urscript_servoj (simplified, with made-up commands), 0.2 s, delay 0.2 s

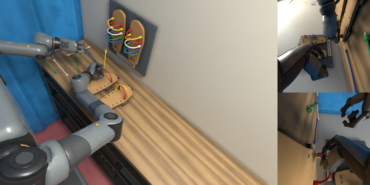R joints 69 8 -95 77 -19 -59 54, 586 229 49, 86 -14 -49, 32 89 32, 0, tips 19 36 106, 24 50 108, 6 45 63, -14 42 56. L joints -34 78 11 126 49 0 -34, 541 378 132, 85 17 -50, -36 88 -31, 8, tips 17 -29 108, 25 -63 109, 6 -44 75, -13 -41 67. Torso joints 617. Base. Camera 166 -424 779, 51 42 -75, 75 -65 15
right: servoj([1.2043, 0.1375, -1.6552, 1.3361, -0.3263, -1.0384, 0.9438])
right: rq_move(255)
right: set_thumb([0.019, 0.036, 0.106])
right: set_index([0.024, 0.050, 0.108])
right: set_middle([0.006, 0.045, 0.063])
right: set_ring([-0.014, 0.042, 0.056])
left: servoj([-0.5932, 1.3550, 0.1869, 2.2078, 0.8577, 0.0007, -0.5992])
left: rq_move(234)
left: set_thumb([0.017, -0.029, 0.108])
left: set_index([0.025, -0.063, 0.109])
left: set_middle([0.006, -0.044, 0.075])
left: set_ring([-0.013, -0.041, 0.067])
set_torso([0.617])
set_base([0.000, 0.000, 0.0000])

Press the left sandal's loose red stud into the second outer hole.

right: servoj([1.1897, 0.1622, -1.6428, 1.3978, -0.2898, -1.0470, 0.9207])
right: rq_move(254)
right: set_thumb([0.022, 0.063, 0.089])
right: set_index([0.022, 0.026, 0.086])
right: set_ring([-0.013, 0.042, 0.056])
left: set_thumb([0.017, -0.028, 0.108])
left: set_index([0.026, -0.063, 0.109])
left: set_middle([0.006, -0.043, 0.075])
